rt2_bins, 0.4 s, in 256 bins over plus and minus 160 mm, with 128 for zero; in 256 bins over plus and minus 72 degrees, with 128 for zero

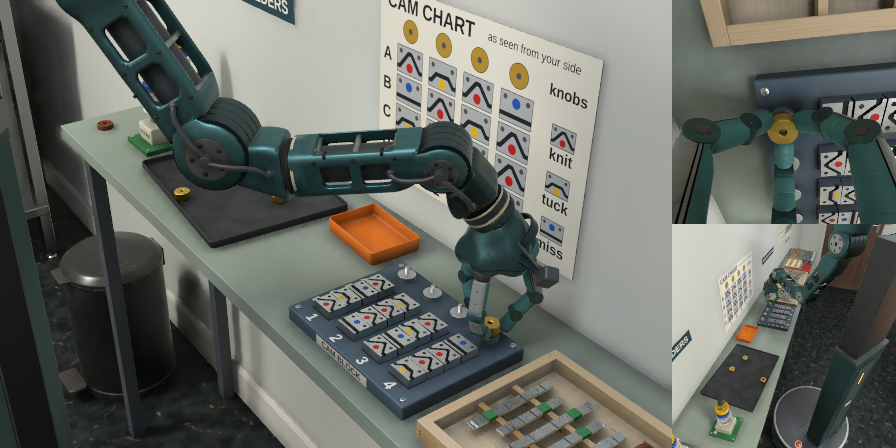R 583 -39 48, 0 0 -100, -100 -6 0, 20, tips 0 -19 152, 15 9 151, -16 9 151. Base. Camera 462 -976 729, -7 86 -50, 100 7 -1

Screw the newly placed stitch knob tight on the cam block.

0 128 128 130 128 127 157 212 128 118 131 139 134 133 118 133 132 128 128 128
